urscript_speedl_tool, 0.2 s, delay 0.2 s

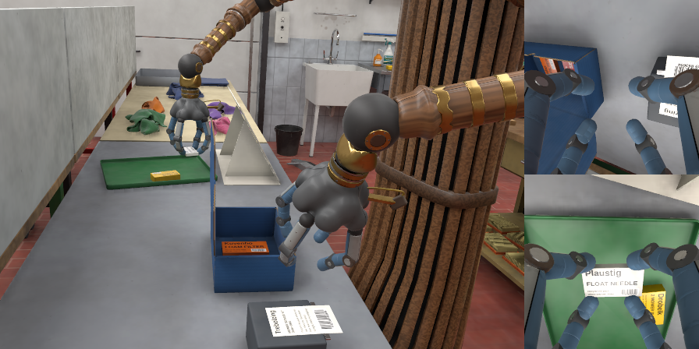R -229 473 1619, -1 100 0, -37 0 -93, 60, tips 0 -40 178, 40 -2 177, -2 40 178, -41 3 177. L 100 391 762, -21 89 40, 72 42 -55, 64, tips 0 42 179, 42 0 179, 0 -42 178, -42 0 179. Base. Camera 558, 2 33 95, 100 -6 0

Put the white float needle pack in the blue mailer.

speedl(in_tool([-0.001, -0.002, -0.003, 0.00, 0.00, 0.00]), a=5) # right
rq_move(196) # right
set_thumb([0.000, 0.000, 0.000]) # right
set_index([0.000, 0.000, 0.000]) # right
set_middle([0.000, 0.000, 0.000]) # right
set_ring([0.000, -0.006, 0.000]) # right
speedl(in_tool([0.000, 0.000, 0.000, 0.00, 0.00, 0.00]), a=5) # left
rq_move(172) # left
set_thumb([0.000, 0.000, 0.000]) # left
set_index([0.000, 0.000, 0.000]) # left
set_middle([0.000, 0.000, 0.000]) # left
set_ring([0.000, 0.000, 0.000]) # left
set_base([0.000, 0.000, 0.00])
